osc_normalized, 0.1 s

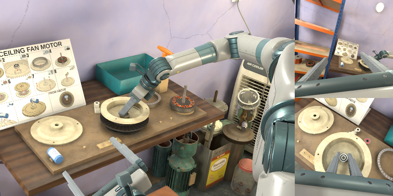R 634 -404 80, 50 -4 -87, -8 -100 0, 31. L 502 202 307, 77 -63 -8, -55 -72 43, 128. Base. Camera 190 914 920, 23 -85 -48, -95 -31 10

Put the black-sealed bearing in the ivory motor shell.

[0.002, -0.001, 0.001, 0.000, 0.000, 0.000, 0.32, 0.000, 0.000, 0.000, 0.000, 0.000, 0.000, -1.00, 0.000, 0.000, 0.000]
